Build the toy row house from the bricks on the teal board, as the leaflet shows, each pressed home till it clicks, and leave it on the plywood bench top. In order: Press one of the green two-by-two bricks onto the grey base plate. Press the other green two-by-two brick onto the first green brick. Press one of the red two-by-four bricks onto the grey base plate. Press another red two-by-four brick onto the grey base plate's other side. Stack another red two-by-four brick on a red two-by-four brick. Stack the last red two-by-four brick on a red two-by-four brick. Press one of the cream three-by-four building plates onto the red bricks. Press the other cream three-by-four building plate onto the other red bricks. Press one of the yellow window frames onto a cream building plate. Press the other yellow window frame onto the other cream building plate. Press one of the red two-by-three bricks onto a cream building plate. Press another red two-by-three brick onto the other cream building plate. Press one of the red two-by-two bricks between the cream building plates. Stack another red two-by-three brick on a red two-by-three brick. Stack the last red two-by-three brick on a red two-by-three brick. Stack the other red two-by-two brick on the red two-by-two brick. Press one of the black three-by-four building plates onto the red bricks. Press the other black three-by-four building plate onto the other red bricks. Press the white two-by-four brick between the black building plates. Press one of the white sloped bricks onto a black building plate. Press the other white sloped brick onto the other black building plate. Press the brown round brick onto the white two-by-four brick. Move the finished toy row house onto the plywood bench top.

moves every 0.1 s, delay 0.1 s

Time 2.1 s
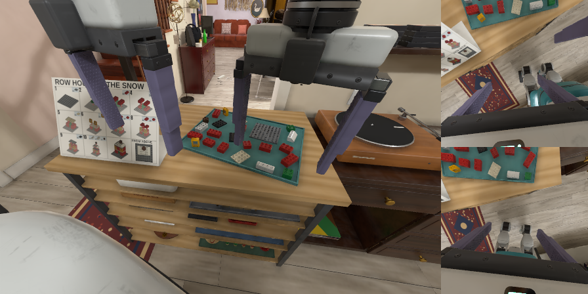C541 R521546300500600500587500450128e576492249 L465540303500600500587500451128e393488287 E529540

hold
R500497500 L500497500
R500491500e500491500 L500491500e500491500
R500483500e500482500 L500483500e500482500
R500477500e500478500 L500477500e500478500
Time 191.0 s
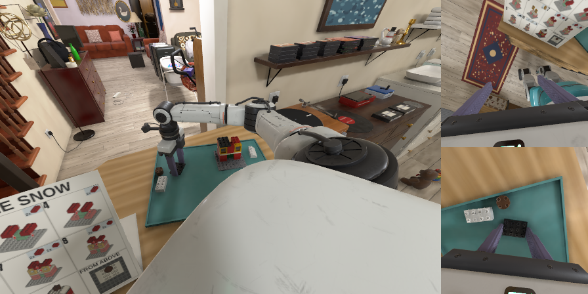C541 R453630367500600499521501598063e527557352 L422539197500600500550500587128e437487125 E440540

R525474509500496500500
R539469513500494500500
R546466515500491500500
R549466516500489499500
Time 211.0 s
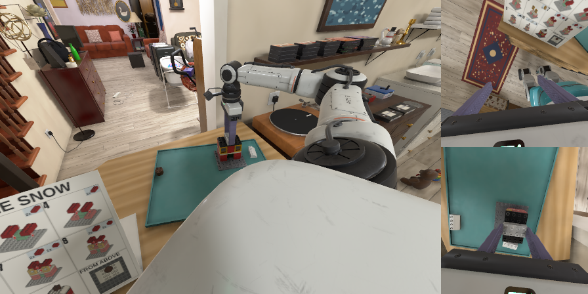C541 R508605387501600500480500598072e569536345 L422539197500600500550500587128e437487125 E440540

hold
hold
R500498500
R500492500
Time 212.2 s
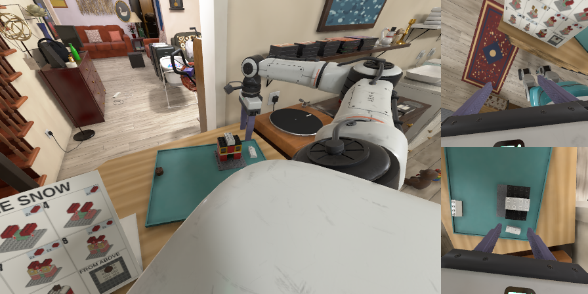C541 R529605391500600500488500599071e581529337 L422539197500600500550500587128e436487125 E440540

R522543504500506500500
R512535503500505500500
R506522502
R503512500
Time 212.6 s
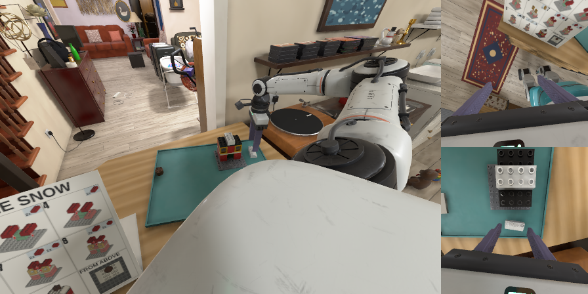C541 R536620392500600500495500600071e581529337 L422539197500600500550500587128e436487125 E440540

R501507499500501500500
R500504500
hold
hold
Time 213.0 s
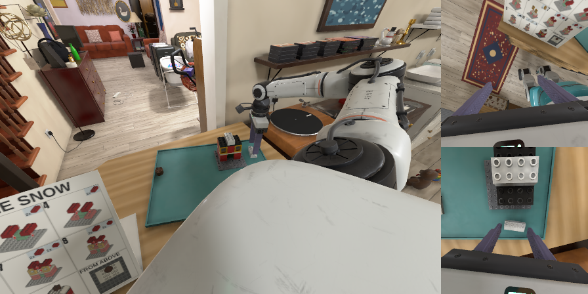C541 R537622392500600500496500600071e580529337 L422539197500600500550500587128e437487125 E440540

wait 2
R500503500501499500500
R500507501
R501513500
R500516500
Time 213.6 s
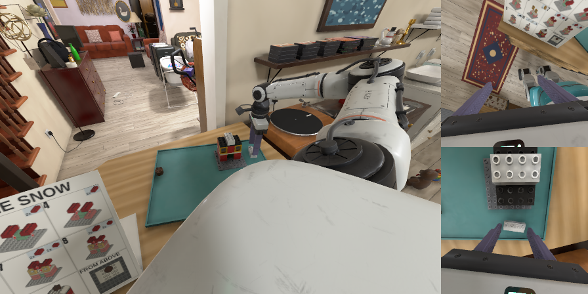C541 R537625393500600500495500600071e580529337 L422539197500600500550500587128e437487125 E440540

R500513500
R500507500
hold
R500501500
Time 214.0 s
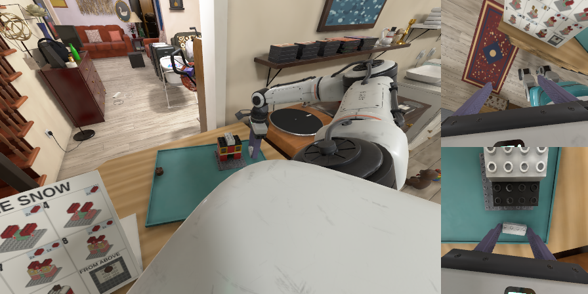C541 R537629392500600500495500600071e579530338 L422539197500600500550500587128e437487125 E440540

R500500500500500500481
hold
hold
hold
hold
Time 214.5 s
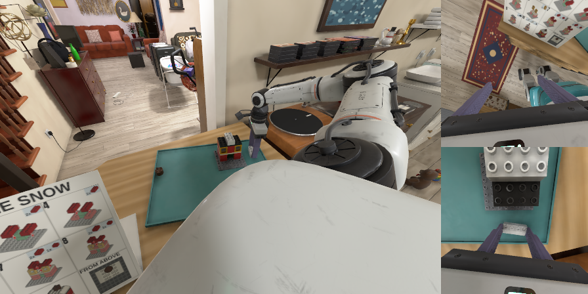C541 R537628392500600500495500600062e579530338 L422539197500600500550500587128e436487125 E440540

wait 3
R500492501
R500483500
R500476500
R500471500
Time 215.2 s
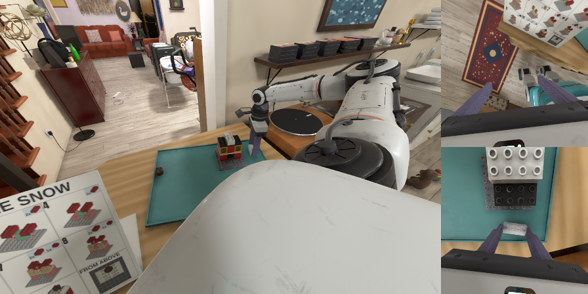C541 R537623392500600501495499600062e581529337 L422539197500600500550500587128e437487125 E440540

R500469500
R500469500e506500495
R497471499
R494473499500501500500
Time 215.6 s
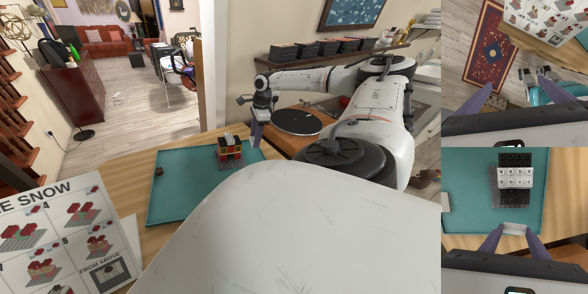C541 R536610392500600501495499600062e583528335 L422540197500600500550500587128e436487125 E440540

R492480498500508500500
R490486498499516500500
R487490497499524500500
R486493497500529500500
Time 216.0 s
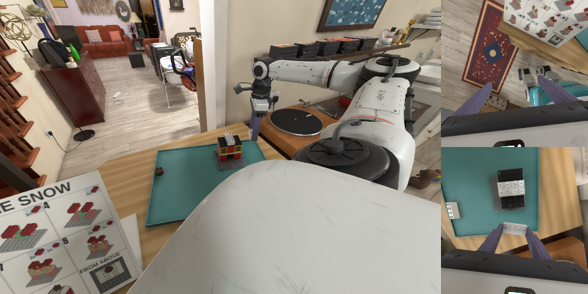C541 R533602392500600500513500599062e582528336 L422540197500600500550500587128e436487125 E440540

R485494497500534500500
R486494497499538500500
R485495497499541500500
R485495497500543500500
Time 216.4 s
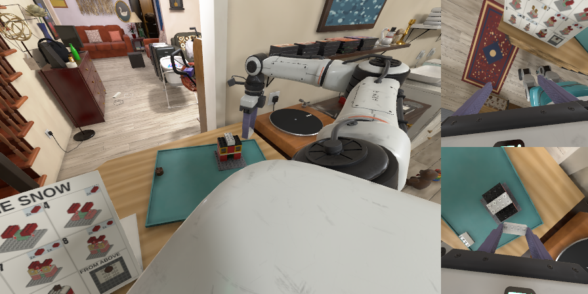C541 R525599390500600500568500573062e579529338 L422540197500600500550500587128e436487125 E440540

R485495497500546500500
R484496496500547500500
R484496497500548500500
R485496497500549501500
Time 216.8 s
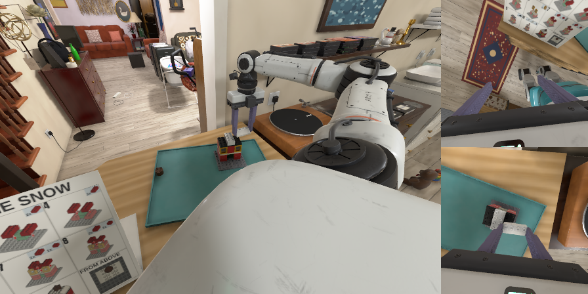C541 R519597389501600500598499520062e576531341 L422540197500600500550500587128e436487125 E440540

R485497497500548501500
R484497497500547500500
R484497497499545500500
R484497496500543500500
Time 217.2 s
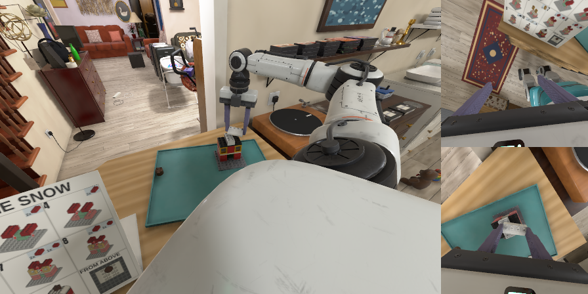C541 R512595388500600500587500450062e572533343 L422540197500600500550500587128e436487125 E440540

R485497496500540500500
R485497497500536500500
R484498497500532501500
R484500497500527500500
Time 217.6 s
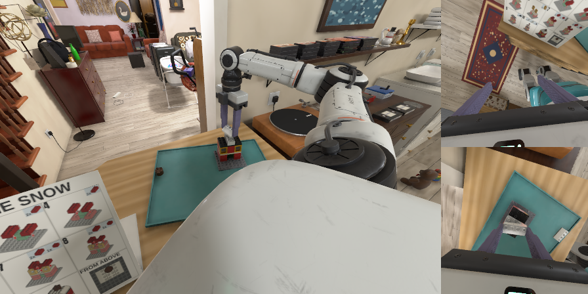C541 R506594386500600500545500411062e568536346 L422540197500600500550500587128e436487125 E440540

R486506497500519500500
R488513498500511500500
R493518498500505500500
R497518499
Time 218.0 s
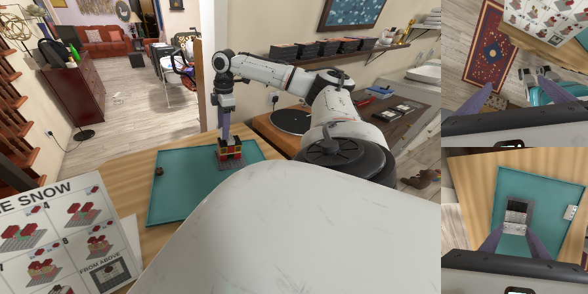C541 R500599385500600499521499402062e564538348 L422540197500600500550500587128e437487125 E440540

R499512500
R500506500
hold
R500501500
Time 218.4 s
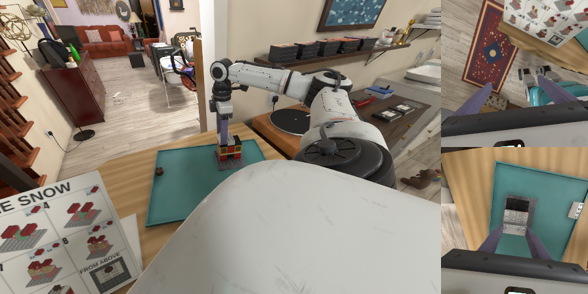C541 R499603385500600500521500402062e564539348 L422540197500600500550500587128e436487125 E440540

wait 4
R500500500
hold
hold
R501501501
R502501502501501500500
R502501501
R501502500
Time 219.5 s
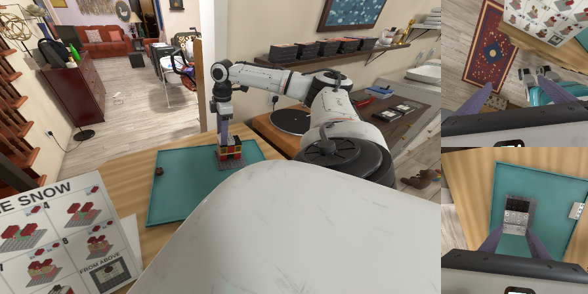C541 R500603385500600500520500402062e565538347 L422540197500600500550500587128e436487125 E440540

R500503500
R500504501
R500507500
R501511500
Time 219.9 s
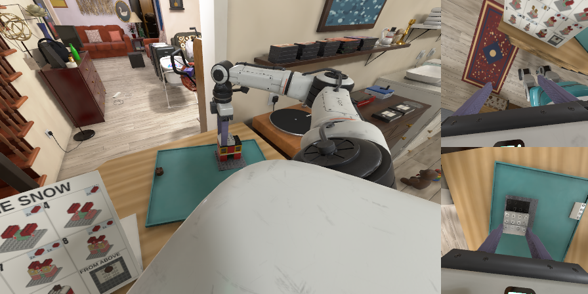C541 R500604386500600501520501402062e565538348 L422540197500600500550500587128e436487125 E440540

R501513500
R501515500
hold
R501513500498500499500
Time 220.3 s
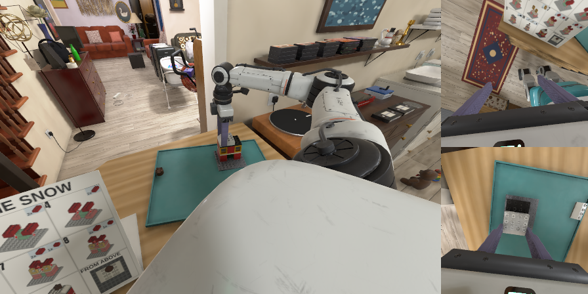C541 R500605386499600501520501402062e565538348 L422540197500600500550500587128e436488125 E440540

hold
hold
R501507500
R501501500500500499500
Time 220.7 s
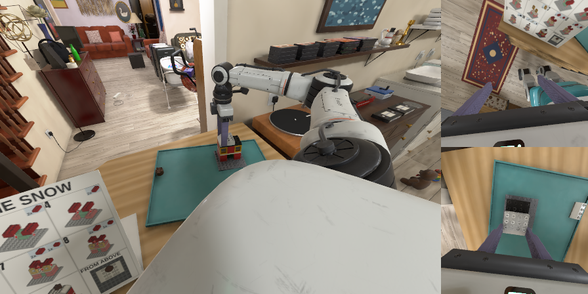C541 R500605386500600500520500402062e565539348 L422540197500600500550500587128e436488125 E440540

R501498500
R501496500
R500496500
hold
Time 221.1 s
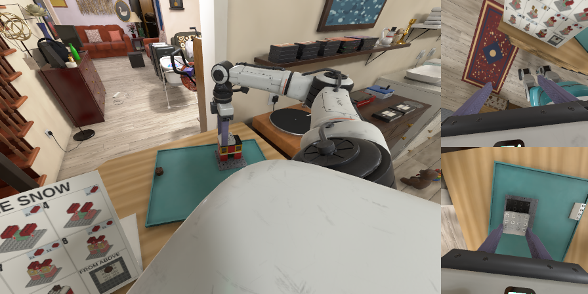C541 R500604385500600500520500402062e565538347 L422539197500600500550500587128e436487125 E440540

hold
hold
hold
R500501500
R500502500500500500510
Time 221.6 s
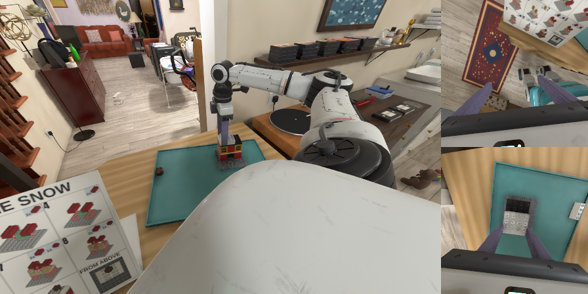C541 R500604385500600500520500402062e565539347 L422540197500600500550500587128e436487125 E440540

R500502500500500500506
hold
hold
R500499500
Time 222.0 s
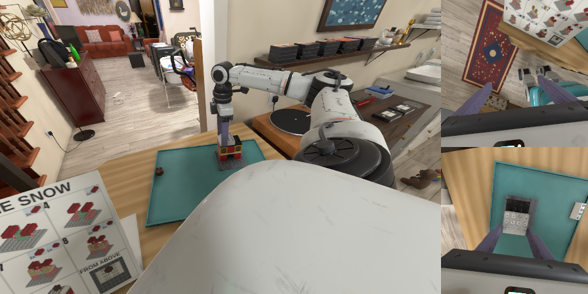C541 R500604386500600500520500402068e565539347 L422540197500600500550500587128e436487125 E440540

R500492500
R500483499500500501500
R503476494500499502500
R507475486500496502504
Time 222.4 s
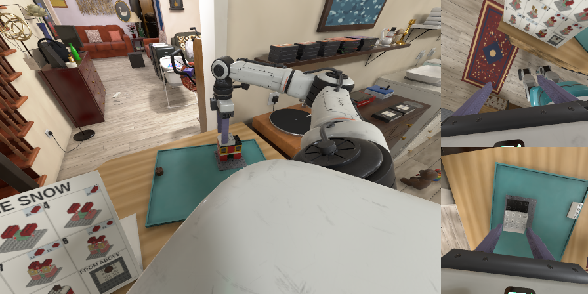C541 R500598384499600500521500402068e566537347 L422540197500600500550500587128e437487124 E440540

R515488472499487501500e524486487
R522503460499476501500e534484479
R526513454499468501500e537480473
R526518453498462501500e533479472
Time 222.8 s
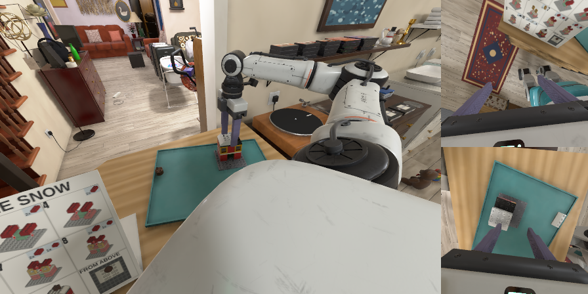C541 R510598366497600499557501418072e579530338 L422539197500600500550500587128e436487125 E440540

R526523453498458501500e527484473
R525526455498456501500
R525527456498456501500
R525527456498458500500
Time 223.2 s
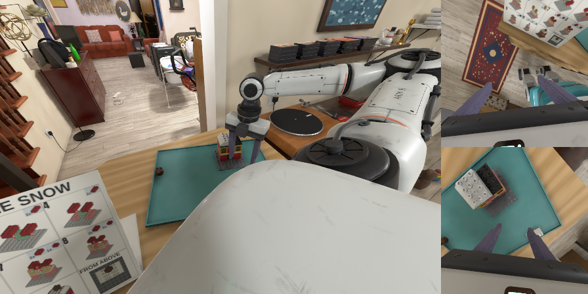C541 R520608349498600496593501463072e590523326 L422539197500600500550500587128e436487125 E440540

R524526457498463500500
R523524460497469500500
R517519471498478499500
R509514484499488499500e502500498
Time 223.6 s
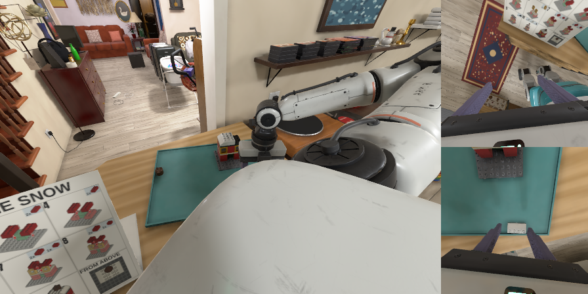C541 R529618332501600493600500509072e594518319 L422540197500600500550500587128e436487125 E440540

R504510494499495500500
R501507499
hold
hold
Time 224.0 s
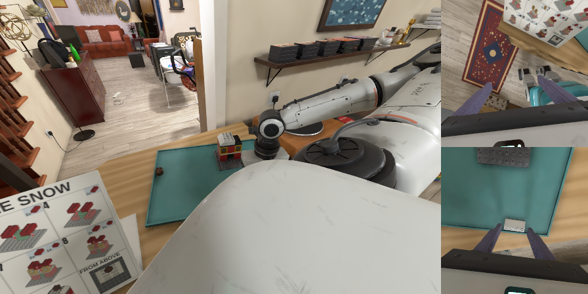C541 R530621331501600492599500514072e594518320 L422539197500600500550500587128e436487125 E440540

hold
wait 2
R500504501501500500500
R500508501502500500500
R500513501
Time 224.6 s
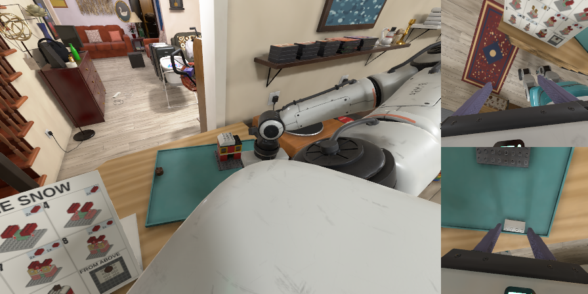C541 R530623331501600493599500514072e593518320 L422539197500600500550500587128e437487125 E440540

R500516500
R500513500
R500507500
hold
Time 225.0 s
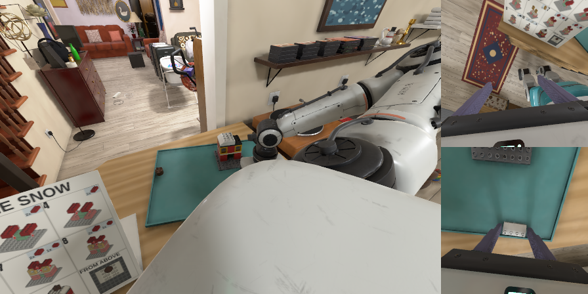C541 R530628331501600494599500514072e591520323 L422539197500600500550500587128e437487125 E440540

R500501500
R500500500500500500480
R500500500
hold
hold
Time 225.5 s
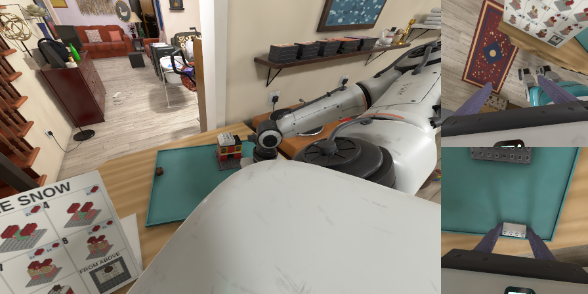C541 R530629331501600494599500514063e591520324 L422540197500600500550500587128e436487125 E440540

hold
hold
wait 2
R500492501
R499484505500502500500
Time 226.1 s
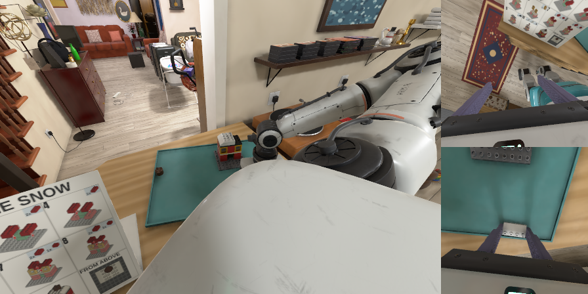C541 R530627331501600494599500514062e592519323 L422539197500600500550500587128e437487125 E440540

R497477515500509500500
R494473526500516500500
R491470536500526500500e501507501
R490469542500534500500e498510506
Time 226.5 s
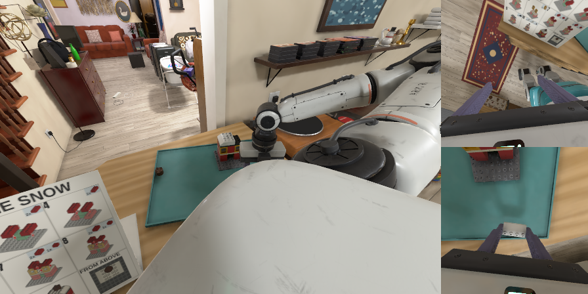C541 R528616342499600494599500489062e593520321 L422540197500600500550500587128e436487125 E440540

R489469545500539500500
R488469546500542500500
R489470546501543499500
R489472547501543499500
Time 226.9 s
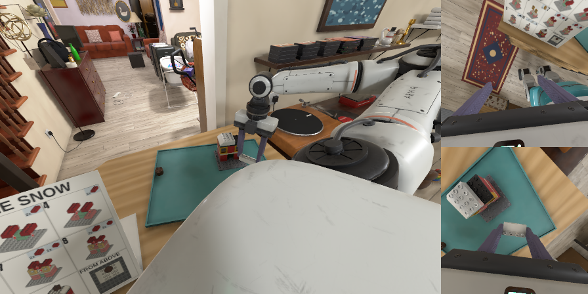C541 R523602362496600495574499433062e589522327 L422539197500600500550500587128e437487125 E440540

R488479550501540500500
R488488551501536500500
R489499547501528500500
R492508539501519500500
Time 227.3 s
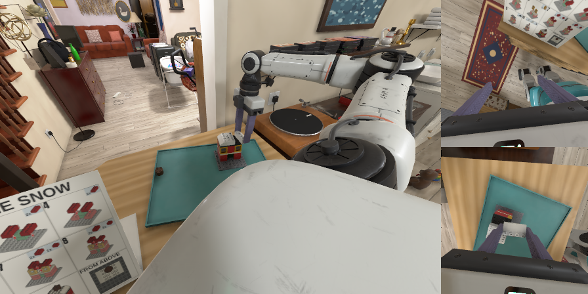C541 R518596383494600497529499404062e580528337 L422539197500600500550500587128e437487125 E440540

R496514523501510500500
R499517508
R500513501
R500506499
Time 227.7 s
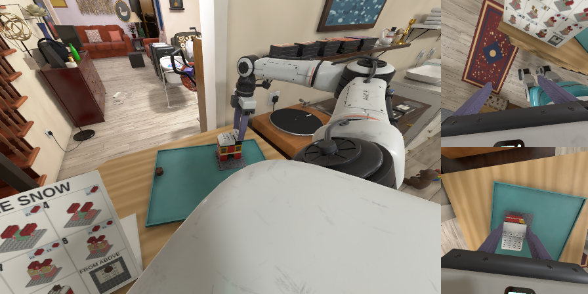C541 R517602389494600498520499402062e577530340 L422539197500600500550500587128e436487125 E440540

R500503500
hold
R500501500
hold
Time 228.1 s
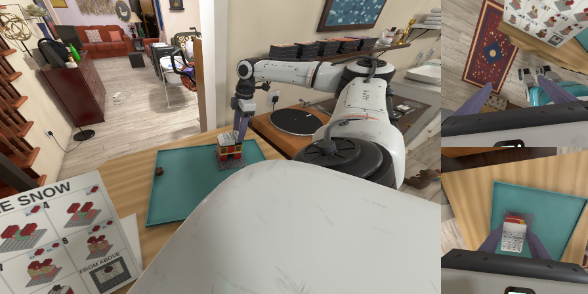C541 R517603389494600498520500402062e577530340 L422539197500600500550500587128e436487125 E440540

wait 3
R498500499501500500500
R496501499
R496502499
R498502500
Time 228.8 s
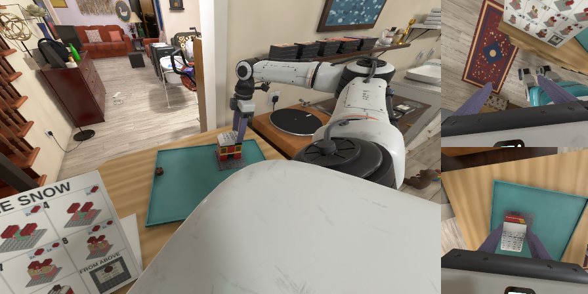C541 R516603389494600499520500402062e576530340 L422540197500600500550500587128e437487125 E440540

R500503500
R500504500
R500507500
R500511500
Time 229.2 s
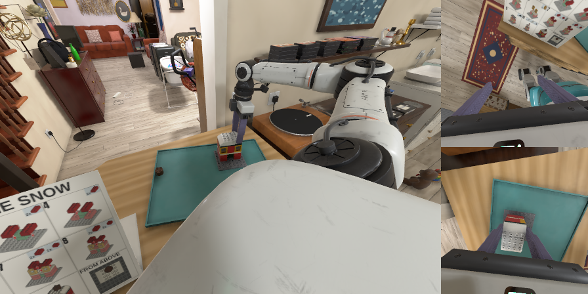C541 R515604389494600499520501402062e576530341 L422540197500600500550500587128e436487125 E440540

R500513500
R500515500500499500500
R500513500499499500500
R500513500498500499500
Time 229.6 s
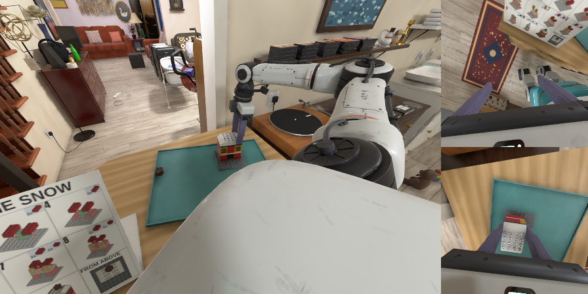C541 R516605389493600500520501402062e576530341 L422540197500600500550500587128e436488125 E440540

hold
R500512500500499500500
R500507500
R500501500
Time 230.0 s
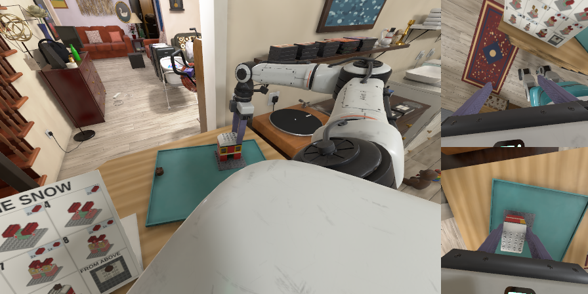C541 R516605389494600499520500402062e576530341 L422540197500600500550500587128e436488125 E440540

R500498500
R500496500
hold
R500497500
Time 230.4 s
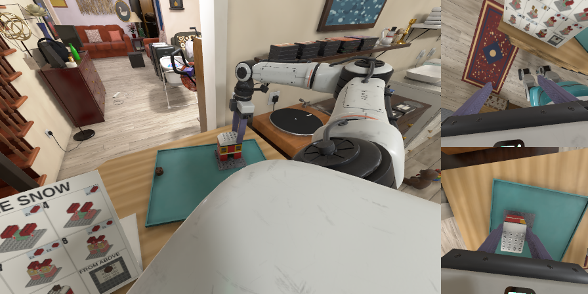C541 R516604389494600499521500402062e576530340 L422539197500600500550500587128e437487125 E440540

hold
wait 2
R500501500
R500503500500500500510
R500503499500500500506
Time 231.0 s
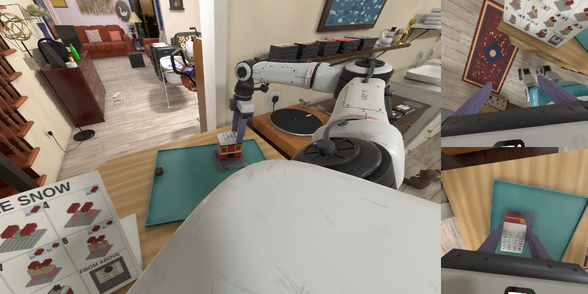C541 R516604389494600499521500402062e576530340 L422539197500600500550500587128e437487125 E440540

hold
hold
hold
hold
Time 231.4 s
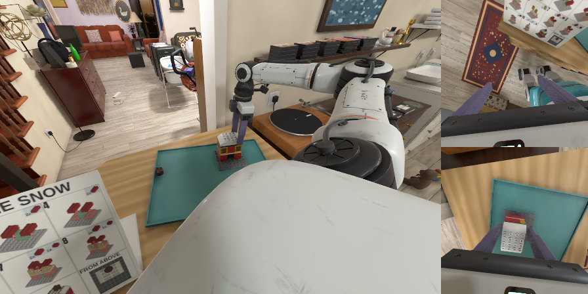C541 R516604389494600499521500402068e576530340 L422539197500600500550500587128e436487125 E440540

R500499500
R500492500
R499485500
R496477499500500499500
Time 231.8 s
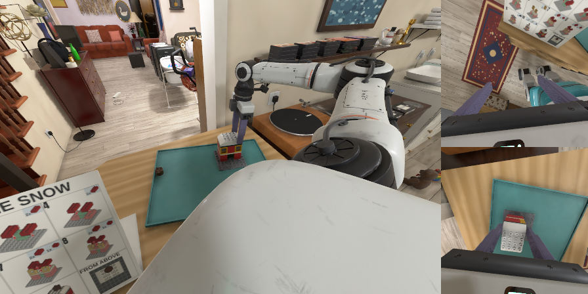C541 R515601389494600499521500402068e576530340 L422539197500600500550500587128e436487125 E440540

R489475497500499499472
R474486492501493499500
R460500486500486499500
R451509483500481499500
